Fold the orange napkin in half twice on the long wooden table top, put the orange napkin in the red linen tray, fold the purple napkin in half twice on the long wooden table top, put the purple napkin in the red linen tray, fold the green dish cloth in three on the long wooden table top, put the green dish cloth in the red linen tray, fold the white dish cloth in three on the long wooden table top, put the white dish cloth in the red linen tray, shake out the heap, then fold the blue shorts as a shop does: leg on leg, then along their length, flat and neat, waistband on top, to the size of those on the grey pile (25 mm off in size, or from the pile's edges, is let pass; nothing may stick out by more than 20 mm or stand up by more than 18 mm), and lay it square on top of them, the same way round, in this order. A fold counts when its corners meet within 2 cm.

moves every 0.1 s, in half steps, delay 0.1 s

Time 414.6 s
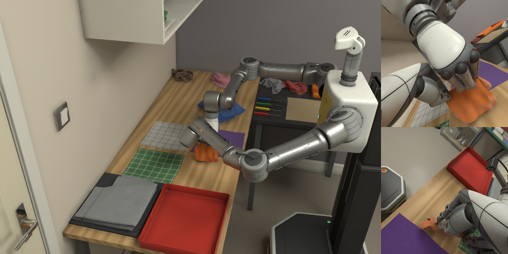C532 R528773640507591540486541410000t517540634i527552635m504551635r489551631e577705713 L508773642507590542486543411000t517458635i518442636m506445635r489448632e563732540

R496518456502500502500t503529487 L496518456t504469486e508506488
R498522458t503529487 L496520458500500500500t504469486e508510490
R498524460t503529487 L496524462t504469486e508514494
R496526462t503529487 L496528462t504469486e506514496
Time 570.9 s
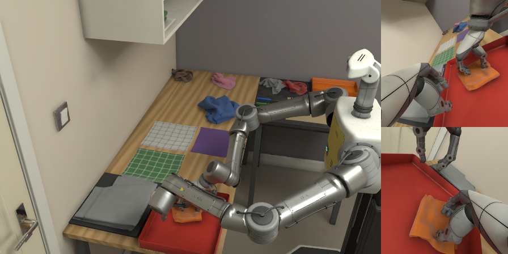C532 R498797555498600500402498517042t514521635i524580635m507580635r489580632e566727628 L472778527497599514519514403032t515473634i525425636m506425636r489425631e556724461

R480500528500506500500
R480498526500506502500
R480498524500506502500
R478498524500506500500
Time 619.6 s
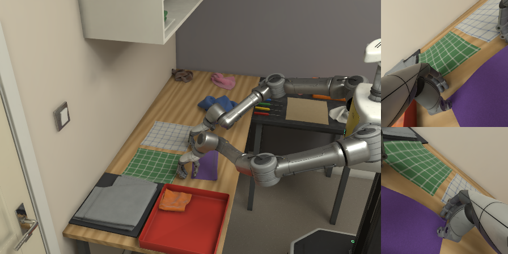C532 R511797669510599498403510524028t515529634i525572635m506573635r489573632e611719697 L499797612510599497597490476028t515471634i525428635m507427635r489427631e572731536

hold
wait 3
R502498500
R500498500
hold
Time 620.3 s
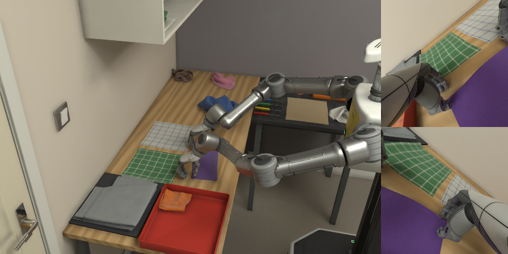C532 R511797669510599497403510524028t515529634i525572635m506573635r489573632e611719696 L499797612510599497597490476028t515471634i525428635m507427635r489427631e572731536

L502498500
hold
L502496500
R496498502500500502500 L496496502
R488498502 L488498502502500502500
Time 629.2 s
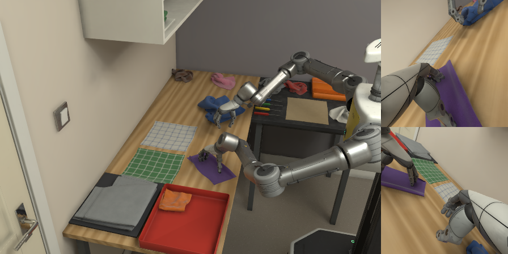C532 R546778693495600500401495490043t514521634i525580635m506580635r489581632e650704735 L527799633498600501566502425104t509510633i525388635m506388636r488387631e575740530

L508500492500476498500
L508500492498476498500m500501500e504508508
L508500492498476500500e504508510
L508500492500476500500e504512512
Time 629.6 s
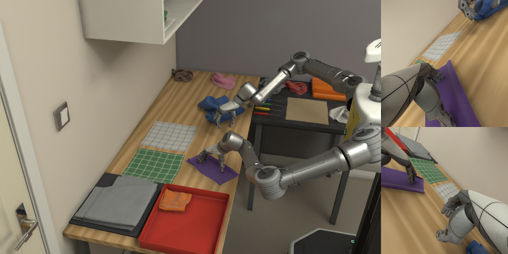C532 R546778693495600500401495490043t514521634i525580635m506580635r489581632e650704735 L529799632499600501578502437104t509510633i525388635m506387636r488387631e576743530

L508500492500476500500
L508500492498476500500
L508500492498476500500
L508500494500476500500m500502500
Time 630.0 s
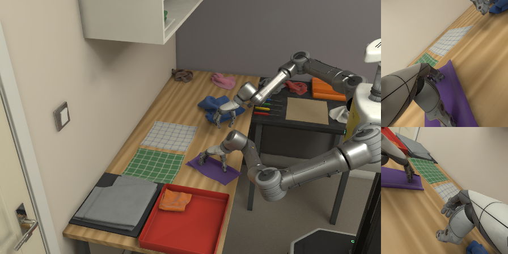C532 R546778693495600500401495490043t514521634i525580635m506580635r489581632e650704735 L530799631498600501588502452104t509510633i525388635m506387635r488387631e578746532

L506500494500476500500
L506500494500476498500t500501500
L508500494500478498500
L508500494500480500500
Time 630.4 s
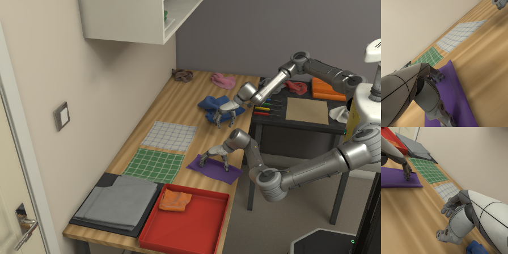C532 R546778693495600500401495490043t514521634i525580635m506580635r489581632e650704735 L531799630499600501594501467104t509511633i525388635m507387635r488387631e579748534

L506500496500484500500
L504500498500488500500t500499500
hold
hold
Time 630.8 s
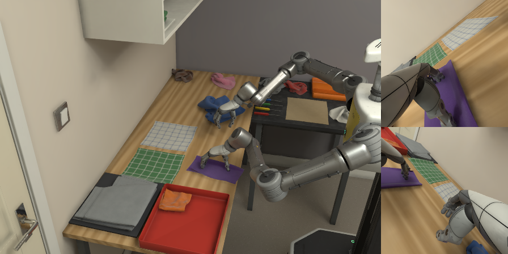C532 R546778693495600500401495490043t514521634i525580635m506580635r489581632e650704735 L532799630498600501597502475104t509511633i525388635m507388635r488387631e580750536

L502500496
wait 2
L504500498500498500500
L504500498500494500500t500499500m499501500
L506500498500490498500m499501501
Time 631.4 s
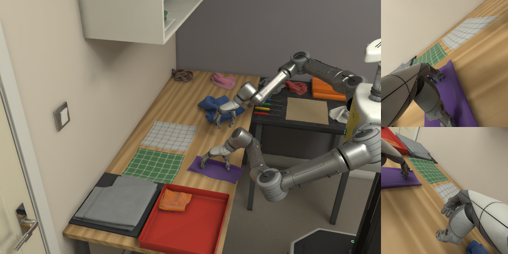C532 R546778693495600500401495490043t514521634i525580635m506580635r489581632e650704735 L532799630498600501597502477104t509510633i525388635m507388635r488387631e580750536

L508500498500488498500t500499500
L510500496500486500500m499501501e500500512
L510500496500486500500
L510500498500486500500t500501500
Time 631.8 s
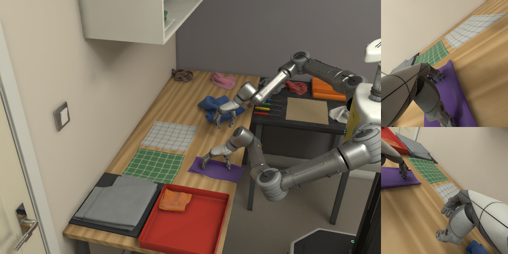C532 R546778693495600500401495490043t514521634i525580635m506580635r489581632e650704735 L533799629498600500599502485104t509509633i525388635m506386636r488387631e580751538

L510500498500488498500
L508500498500490498500
L506500498500492498500m500503500
hold
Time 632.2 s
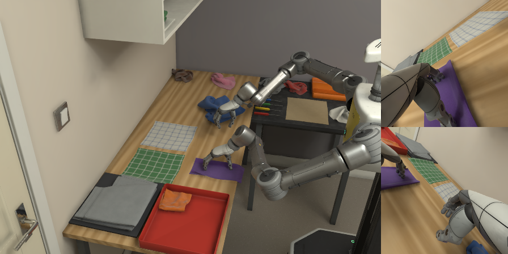C532 R546778693495600500401495490043t514521634i525580635m506580635r489581632e650704735 L535799629498600500600502493104t509510633i525388635m506386636r488387631e581752540

hold
Lm501502500
L502500498500500500500
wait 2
L502492498m500502501
L500484498500502500500
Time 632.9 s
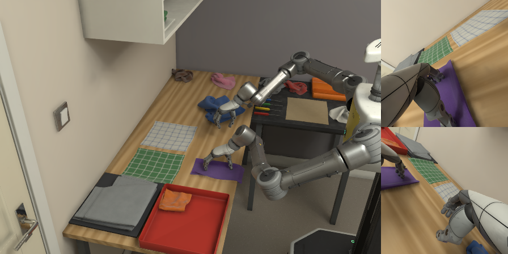C532 R546778693495600500401495490043t514521634i525580635m506580635r489581632e650704735 L535799629498600500600502494104t509510633i525388635m507388635r488387631e581752540

L498474498500504500500m500500501
L498470500500504500500m500498499
L496472504500506500500m500498499
L492476508500508500500
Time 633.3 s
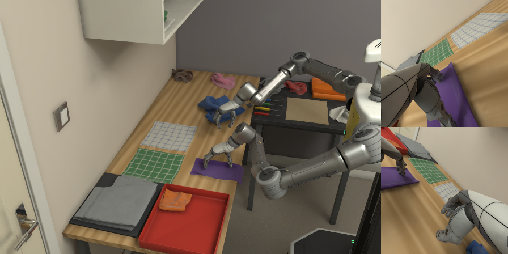C532 R546778693495600500401495490043t514521634i525580635m506580635r489581632e650704735 L534794630498600500600502492104t509510633i525388635m507388635r488387631e580749540

L488480516500510500500
L484482524500510500500
L480486532500510500500
L480492532502510500500
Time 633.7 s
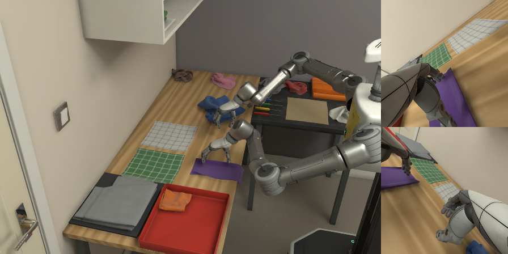C532 R546778693495600500401495490043t514521634i525580635m506580635r489581632e650704735 L531790634499600500599501485104t509510633i525388635m507387635r488387631e578746544

L478500530502510500500
L478506526502510500500
L486516518500508502500e500494522
L492522510500506502500
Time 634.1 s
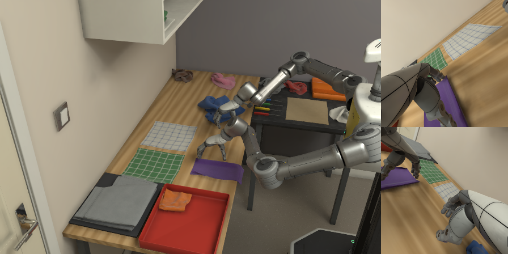C532 R546778693495600500401495490043t514521634i525580635m506580635r489581632e650704735 L526791641499600500597500478104t509510633i525388635m507387635r488387631e578744549

L496526502
L500526500
L502522498
L504518498
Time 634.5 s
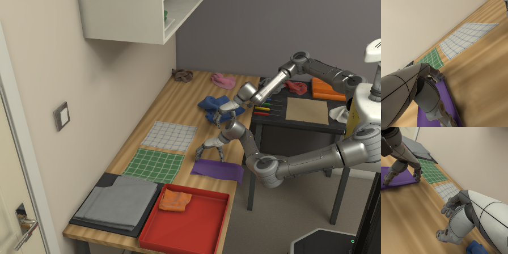C532 R546778693495600500401495490043t514521634i525580635m506580635r489581632e650704735 L525797642499600500597501476104t509510633i525388635m507387635r488387631e579746550

hold
hold
R500498498
hold
